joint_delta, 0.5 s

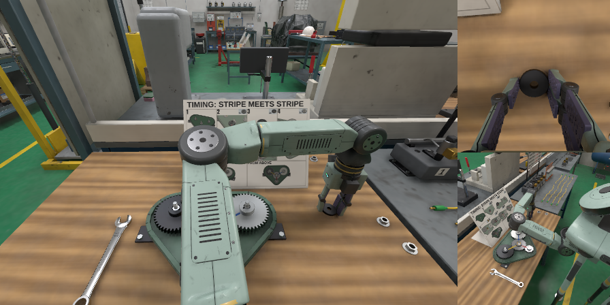R joints -29 106 87 101 74 90 -82, 687 -193 19, 0 0 -100, 17 -99 0, 42. Torso joints 587. Base. Camera 242 20 485, 80 18 -57, 22 -98 0

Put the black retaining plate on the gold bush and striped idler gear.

R452530437517457546511491 B500500500
